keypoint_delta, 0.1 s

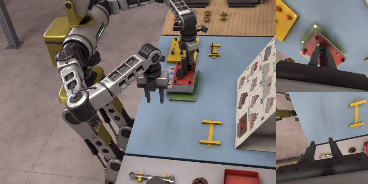R -48 938 1046, 0 100 0, 98 0 -21, 40. L 114 1015 1373, 0 100 1, 29 1 -96, 18. Base. Camera 2017, -8 65 76, 99 12 0

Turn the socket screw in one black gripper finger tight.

L498500502524500505477500496 B500500500
